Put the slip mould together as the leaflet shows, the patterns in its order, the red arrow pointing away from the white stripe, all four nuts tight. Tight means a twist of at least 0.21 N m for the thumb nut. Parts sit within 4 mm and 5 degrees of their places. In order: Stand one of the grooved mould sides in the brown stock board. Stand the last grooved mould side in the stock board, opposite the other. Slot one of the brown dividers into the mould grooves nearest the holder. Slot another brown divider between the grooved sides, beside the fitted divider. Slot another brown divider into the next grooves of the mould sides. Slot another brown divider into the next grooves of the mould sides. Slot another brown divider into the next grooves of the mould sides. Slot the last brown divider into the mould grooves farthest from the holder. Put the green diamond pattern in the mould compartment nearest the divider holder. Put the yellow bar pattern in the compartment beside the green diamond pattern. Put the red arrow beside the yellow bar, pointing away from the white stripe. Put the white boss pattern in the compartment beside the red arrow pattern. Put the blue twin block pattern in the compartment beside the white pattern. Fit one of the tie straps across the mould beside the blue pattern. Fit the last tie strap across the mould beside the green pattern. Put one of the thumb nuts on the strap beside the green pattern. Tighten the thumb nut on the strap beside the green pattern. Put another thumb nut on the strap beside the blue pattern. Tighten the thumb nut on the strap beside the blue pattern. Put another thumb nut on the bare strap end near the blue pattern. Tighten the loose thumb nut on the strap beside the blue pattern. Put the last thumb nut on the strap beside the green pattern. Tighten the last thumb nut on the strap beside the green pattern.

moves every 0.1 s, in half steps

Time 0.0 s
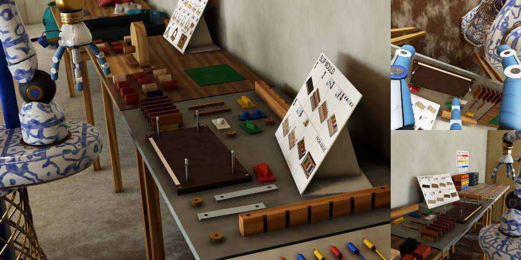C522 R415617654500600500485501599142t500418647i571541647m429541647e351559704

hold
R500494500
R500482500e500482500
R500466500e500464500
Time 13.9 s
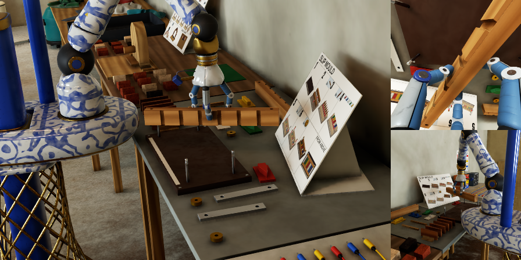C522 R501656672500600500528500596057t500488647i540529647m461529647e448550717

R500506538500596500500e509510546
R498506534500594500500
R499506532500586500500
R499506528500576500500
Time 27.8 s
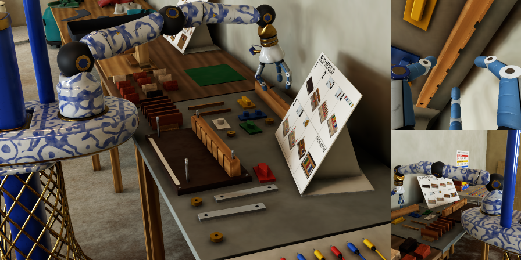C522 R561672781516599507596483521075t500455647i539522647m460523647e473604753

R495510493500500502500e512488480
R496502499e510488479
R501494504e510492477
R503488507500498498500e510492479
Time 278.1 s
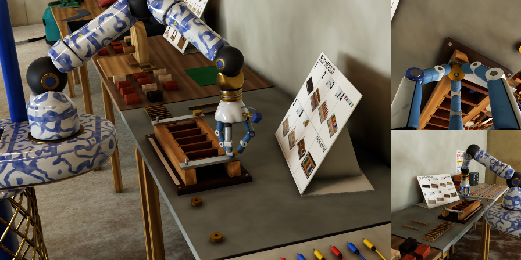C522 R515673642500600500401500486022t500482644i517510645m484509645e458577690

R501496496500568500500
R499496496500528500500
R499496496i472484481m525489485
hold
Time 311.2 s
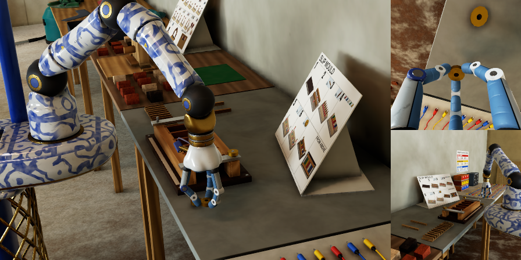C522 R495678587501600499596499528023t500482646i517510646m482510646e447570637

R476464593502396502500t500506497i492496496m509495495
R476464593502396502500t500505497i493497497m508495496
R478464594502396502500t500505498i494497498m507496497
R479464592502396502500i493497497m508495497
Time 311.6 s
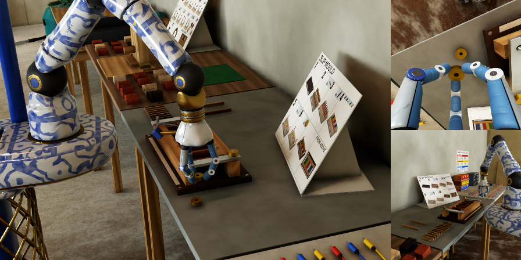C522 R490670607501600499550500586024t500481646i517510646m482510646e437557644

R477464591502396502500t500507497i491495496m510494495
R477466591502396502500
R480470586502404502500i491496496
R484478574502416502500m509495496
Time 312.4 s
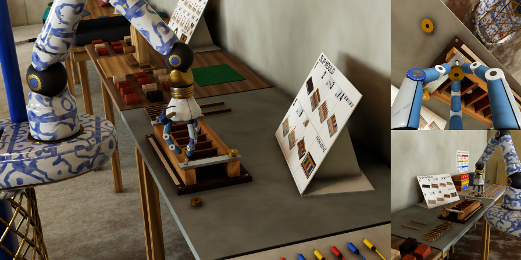C522 R484665633500600500453500588024t500481646i517510646m482510646e426548651

R500500502500500500500
hold
R500502498
R497512495t500504498i495498498
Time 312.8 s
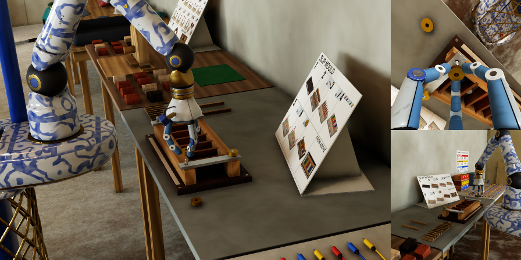C522 R484666633500600500453500588024t500481647i517510646m481510646e427548651

R495524495m506497498
R496530497t500503498i496499498m505497498
R500528498
R500516500t500504499i495498498m506496497
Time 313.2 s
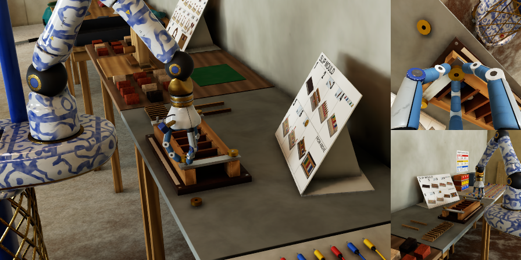C522 R483671632500600500453500588025t500481646i517511646m481511646e429550649

Rt500505498i493497497m508495496
R500502500t500507498i490495496m511493495
R500502500500500502500t500508496i489494495m513493494
Rt500509496i488494494m514493493
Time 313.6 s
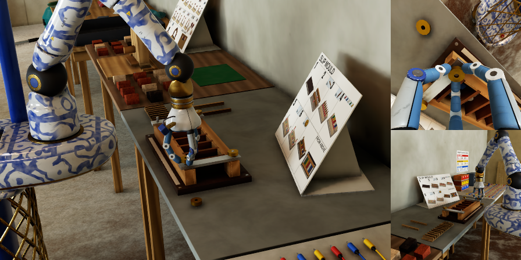C522 R483672632500600500453500588023t500482646i517510646m481510646e430550649

Ri489494495m514493494
R500502500500502500500t500510496i486493494m516491493
R500502500500516500500t500515493i480490489m522488488
R500500500500536500500
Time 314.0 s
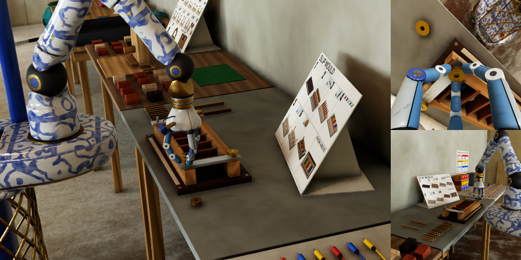C522 R483672632499600500457500590023t500482646i517509646m482511646e430550649

R500500500500570500500
R500500502498602500500t500514493m520488488e511498530
R500498502498620500500t500513494i480492490m519488489
R502498502498624500500
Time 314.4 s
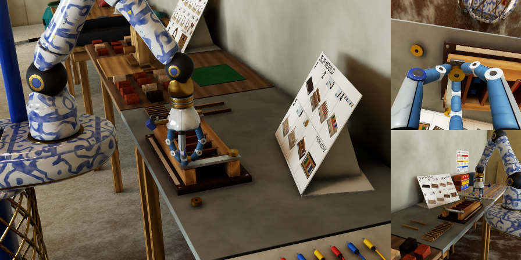C522 R483672632500600500522500598022t500483646i517509646m483511646e432550654

R502498500500622500500
R502498500500622500500i480493490
R502498500498622500500t500513494m518488490
R502498500498622500500i481494491
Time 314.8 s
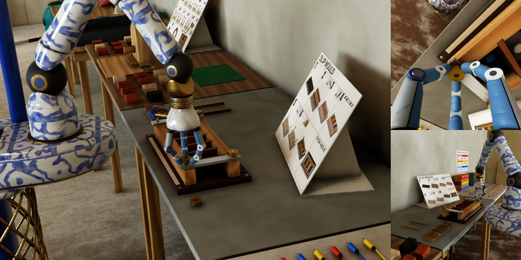C522 R483672633499600500590500544022t500482646i517509646m483511646e434550660

R504498499498622500500t500512494m517488490
R502498498498622500500i481495491m517489490e514508537
R503498496498622500500
R503498496498622498500
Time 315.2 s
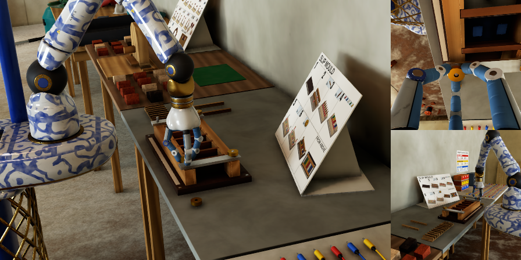C522 R483672633499600500591501458023t500482646i517509646m482510646e437552667

R503498496498622498500
R501498496498622500500
R501498496500622500500
R501498496500622500500
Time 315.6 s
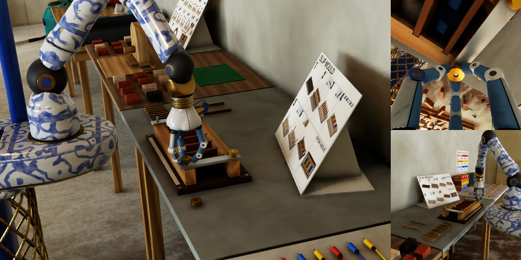C522 R483672633500600500525500403023t500481646i517509646m482510646e440554674

R499498496498622500500e519518544
R499498496498622500500
R499498496498622500500
R498498498498622500500
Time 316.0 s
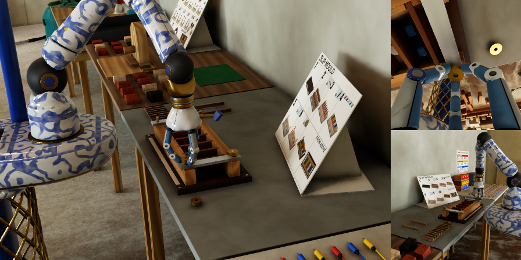C522 R483672633500600500440500420023t500481646i516509646m482509646e444558682

R498498498498622502500
R498498498500622500500i483496492
R498498500500622500500
R498498500500614500500
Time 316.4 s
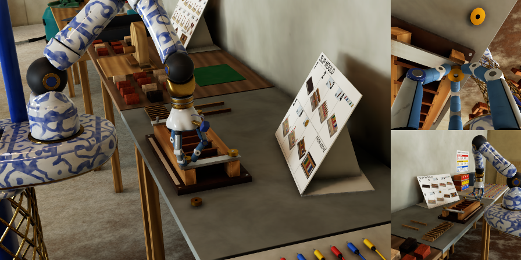C522 R483672632500600500400500496023t500482646i516510646m481509646e447564690

R498498500500572500500t500513494i483495492m520490490e512524528
R500498500500528500500
hold
hold
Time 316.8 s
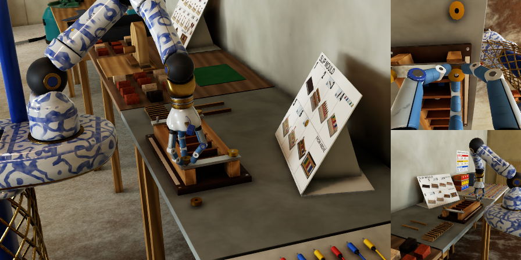C522 R483672632500600500404500529023t500482646i516510646m482510646e449567693

R498498502500498500500t500509496i487496494m514492493
R498498502500496500500t500503499i495498498m505497498
R500498502500490500500t500499500i501500500m500501500
R500498500500476500500i501501500m499501500
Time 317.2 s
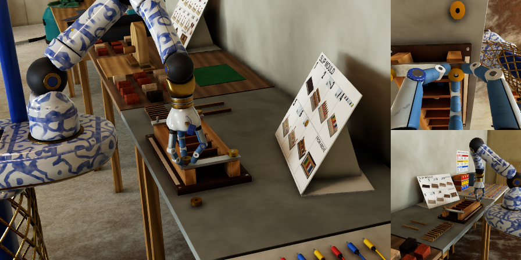C522 R483672632500600500403500525025t500481646i517510646m481510646e449567693

R500498500500438500500t500499500i501501500m499501500
R498500500500400500500t500498500i501501500m498501500
R498500500500382500500t500494500i505503500m496503500
R500500500500378500500t500492500i507503500m494504500
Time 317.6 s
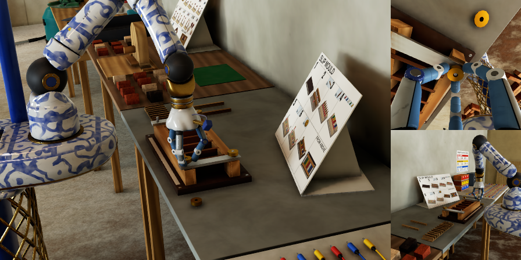C522 R483672632500600500407500464031t500477646i519512646m478512647e446562687

R500498500500378500500m496503500
R500498500500378500500
R500500500500378500500
R500500500500378502500t500499500
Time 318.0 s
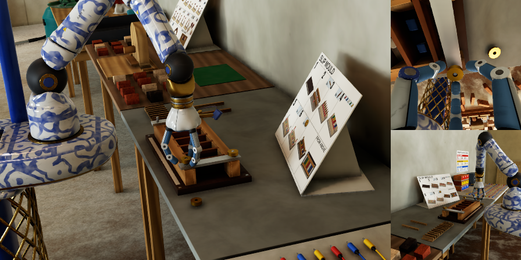C522 R483672632500600500470500405042t500471647i525514646m474515647e442556679

R500500500502378502500
R500498500502378500500e487486467
R500498498502378500500
R500500500502380500500
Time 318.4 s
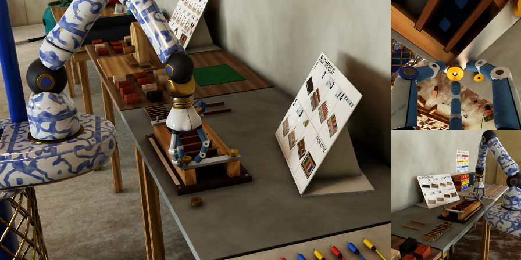C522 R483672632500600500545500411043t500471647i525514646m474515647e439553672

R498500500502378500500
R498500500502378500500
R500500502500378500500
R502500500500380500500
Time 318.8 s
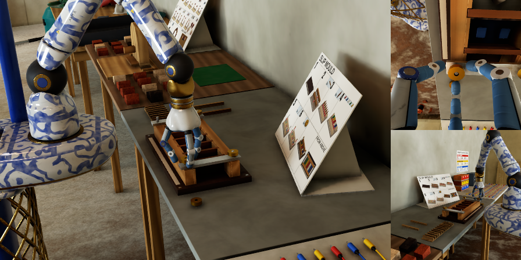C522 R483672632500600500600500490043t500470647i525514646m474515647e436551664

R500498500502378500500
R498500500502380500500
R500500500502378500500
R500500502500378500500
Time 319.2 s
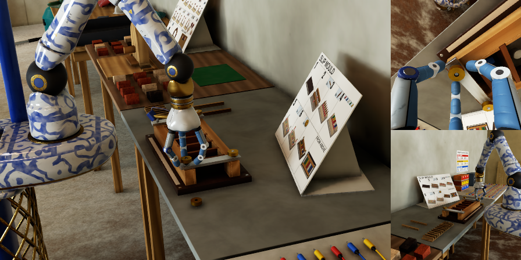C522 R483672632500600500570500571043t500470647i525514646m474515647e433550657

R500500500500380500500
R500500500502380500500e491500478
R500500500502378500500
R500498500500378500500
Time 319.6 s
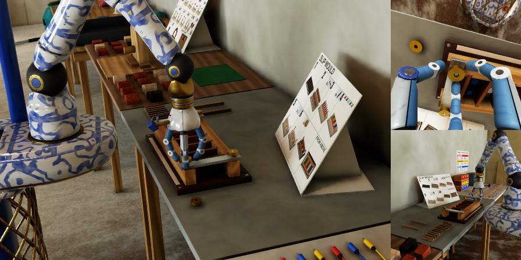C522 R483672633500600500489500599043t500470647i525514646m474515647e431550652

R498498500500378500500
R500500500502386500500
R500500500502428500500
R500500500500474500500
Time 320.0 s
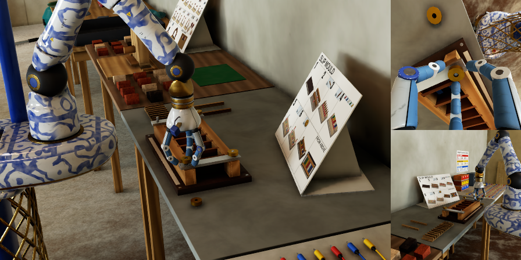C522 R483672632499600500424500565043t500470647i525514646m474515647e429550647

hold
R500500500500500500500
hold
hold
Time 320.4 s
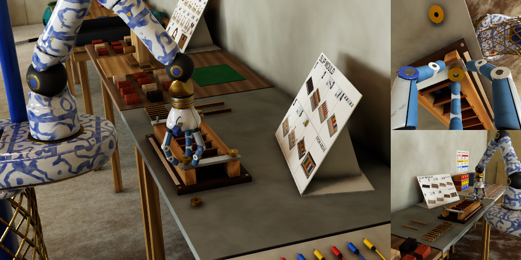C522 R483672632499600500423500564043t500470647i525514646m474515647e429550647

R500500500500502500500t500503500i498499500m503499500
Rt500508500i493496500m507496500
R500500500500504500500t500504500i498499500m503498500
R500498500500506500500t500507498i491495497m509494497
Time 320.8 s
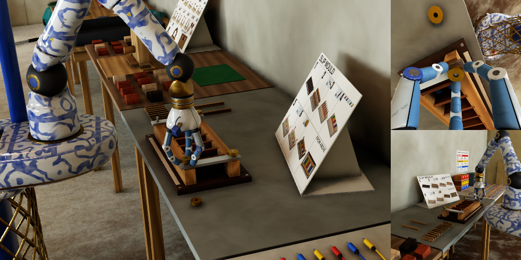C522 R483672632499600500424500565033t500476646i521512646m479512647e429550647

R500498500500510500500t500502500i498499500m502499500
R500500500500520500500t500504501i497498501m504498501
R500500500500556500500t500503501i503502501m499501500
R500500500500592500500t500504498i494497497m507496497
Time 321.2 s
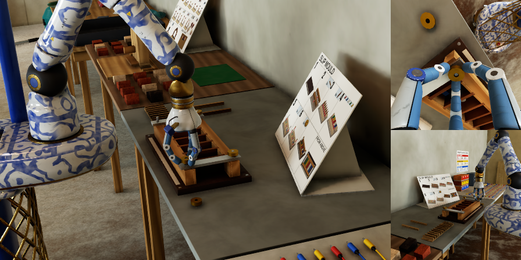C522 R483672632500600500439500579027t500479647i519511647m481511647e430550648

R500500500498610500500t500510494i486492492m515491492
R500500502498614500500t500515491i479488488m520488488
R500498500498616500500t500516491i478489487m522486486
R500498500500616500500t500519490i475489485m524485484
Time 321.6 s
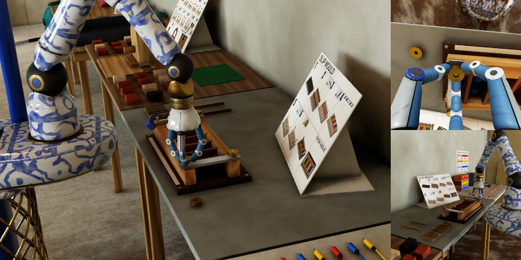C522 R483672633500600500526500597022t500481645i518508645m484510645e432550654

R500498500500614500500t500519490i473488484m525484483
R500498500498614500500i473488483m525484482
R500498498498614500500i473489483e513502535
R502496498500614500500i473489484
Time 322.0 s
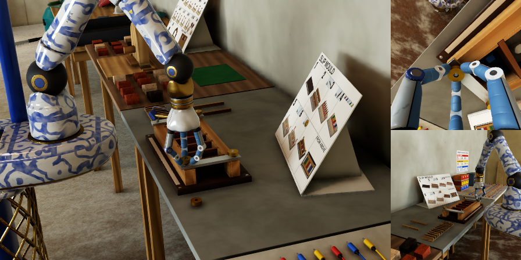C522 R483672633500600500589500546022t500482645i517508645m484510645e434550659

R502496498500614500500m524483483
R500498498498614500500
R500498498498614500500
R501496496500614500500i474490484
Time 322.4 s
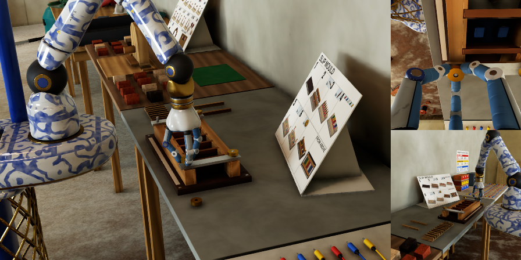C522 R483672633500600500594500465022t500481645i517507645m483510645e436551666

R501496496500614500500
R501498496498614500500
R501498496498616500500
R499496496500616500500t500519490i474491485e516514539
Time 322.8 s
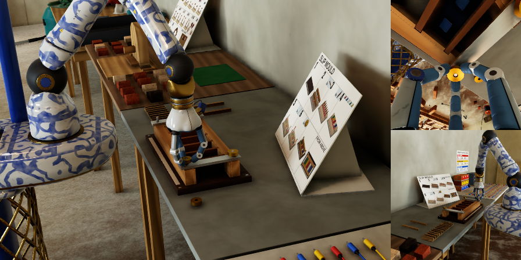C522 R483672633500600500536500407022t500481645i517507645m483509645e439553672

R499496496500614500500
R498498498498614502500
R498496498498614502500
R498496498498614500500
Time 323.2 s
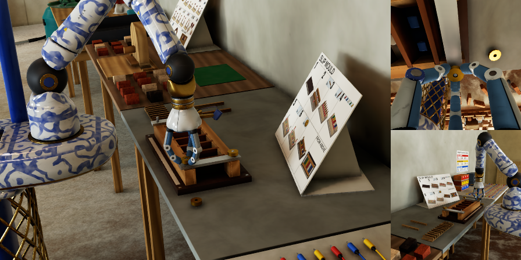C522 R483672633500600500465500406022t500481645i516508645m482509645e443557680

R498498498500614500500t500518490i476492485m525485483
R498496498500614500500
R500496498498614500500
R500496498498614500500
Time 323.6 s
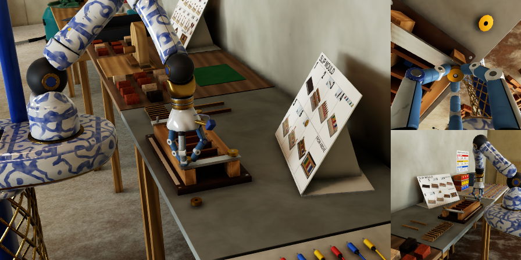C522 R483673632500600500404500473022t500482645i515509645m481509646e446562687

R500496498500614500500
R500496500500606500500t500518491i476489485m527485482
R500496500498568500500m528484481e510522526
R500496500498526500500
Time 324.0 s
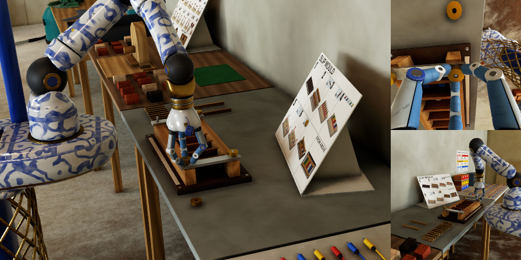C522 R483673632500600500406500534022t500482645i515509645m481509646e450567693

R500496500500504500500
Rt500517491m527484482
Rt500513494i482491490m521488488
Rt500504498i493497497m508496497
R502496500500496500500t500499500i501500500m499500500
